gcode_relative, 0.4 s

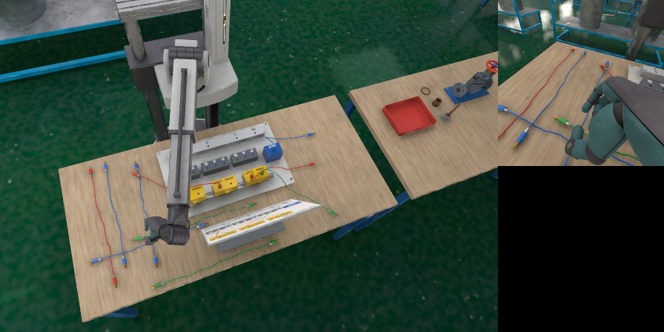R 643 -352 942, 12 -50 -86, -99 -3 -12, 9, tips 17 27 104, 18 67 105, 6 36 87, -8 31 78, -18 32 70. Base. Camera 1043 -196 2276, -38 23 -90, 35 93 9

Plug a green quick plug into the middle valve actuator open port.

G91 G1 X-30.3 Y-19.8 Z-73.4 A2.3 B5.6 C-2.5 S8.8
M100 (base) -0.4 0.2 0.0
